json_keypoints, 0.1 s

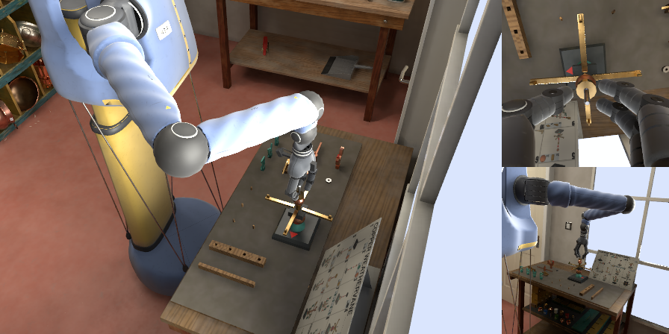R 679 -254 234, 0 2 -100, 26 97 2, 34, tips 0 -29 177, 15 28 178, -15 27 178. Base. Camera 887 -1278 1413, -24 65 -72, 95 32 -3
{"arm": {"points": [679.5, -256.8, 354.2, 672.1, -280.3, 233.6, 685.9, -228.1, 234.7], "thumb": [0.0, -28.9, 176.7], "index": [15.2, 27.7, 177.8], "middle": [-15.2, 27.5, 178.1]}, "base": [0.0, 0.0, 0.000]}

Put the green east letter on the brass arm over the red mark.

{"arm": {"points": [674.6, -249.9, 395.6, 669.0, -269.9, 275.2, 678.9, -224.5, 276.2], "thumb": [0.0, -25.9, 176.7], "index": [15.2, 24.7, 177.8], "middle": [-15.2, 24.5, 178.1]}}
